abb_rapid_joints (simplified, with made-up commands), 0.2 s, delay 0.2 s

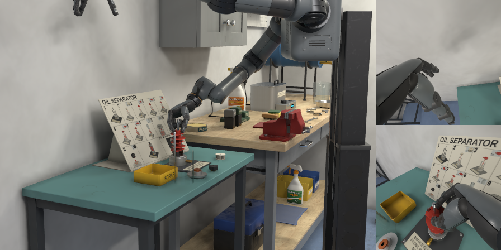R joints 25 46 -66 102 10 -33 102, 544 -37 142, -2 61 -79, 99 -10 -11, 6, tips 17 31 124, 25 64 125, 6 44 75, -13 40 67. L joints 85 39 -43 55 55 -82 27, 798 216 581, 0 2 -100, -100 -1 0, 96, tips 17 13 122, 29 -106 123, 6 -107 125, -18 -107 121. Torso joints 890. Base. Camera 445 1897 502, 3 -98 -17, -100 -3 0
T_ROB_R: MoveAbsJ [25.4,46.5,-65.6,102.0,10.4,-32.7,102.3], v10, fine, tool0;
T_ROB_R: g_MoveTo 6.4;
T_ROB_R: Set_thumb [16.9,30.9,123.6];
T_ROB_R: Set_index [25.0,63.9,124.6];
T_ROB_R: Set_middle [5.6,43.8,74.8];
T_ROB_R: Set_ring [-13.1,40.2,66.8];
T_ROB_L: MoveAbsJ [85.3,38.9,-42.7,54.6,54.9,-82.3,26.9], v10, fine, tool0;
T_ROB_L: g_MoveTo 96.0;
T_ROB_L: Set_thumb [16.9,12.7,121.9];
T_ROB_L: Set_index [29.1,-106.0,123.5];
T_ROB_L: Set_middle [5.6,-106.9,124.6];
T_ROB_L: Set_ring [-18.0,-107.0,121.0];
Set_torso [890.0];
Set_base [0.0,0.0,0.0];

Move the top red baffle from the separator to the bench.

T_ROB_R: g_MoveTo 0.0;
T_ROB_R: Set_thumb [17.7,41.3,120.9];
T_ROB_R: Set_index [24.0,55.1,121.9];
T_ROB_R: Set_middle [5.6,43.8,71.8];
T_ROB_R: Set_ring [-13.1,40.2,63.8];
T_ROB_L: MoveAbsJ [85.3,38.8,-42.7,54.5,54.9,-82.3,26.9], v10, fine, tool0;
